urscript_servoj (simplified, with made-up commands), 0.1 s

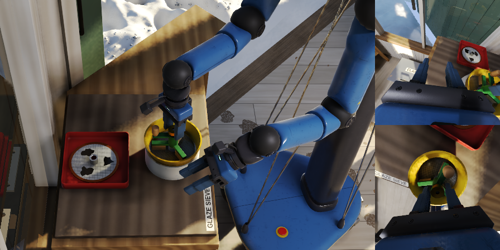R joints -38 41 62 0 -102 -167, 540 141 149, 0 0 -100, 42 -91 0, 39. L joints 26 -4 118 24 -63 153, 552 356 203, 84 0 -55, 0 -100 0, 43. Torso joints 769. Camera 831 1218 1507, -19 -61 -77, -97 23 6
right: servoj([-0.6593, 0.7091, 1.0750, -0.0001, -1.7867, -2.9171])
right: rq_move(150)
left: servoj([0.4548, -0.0662, 2.0628, 0.4215, -1.0928, 2.6757])
left: rq_move(138)
set_torso([0.769])

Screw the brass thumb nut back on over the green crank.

right: servoj([-0.6601, 0.7106, 1.0738, -0.0003, -1.7872, -2.9317])
right: rq_move(255)
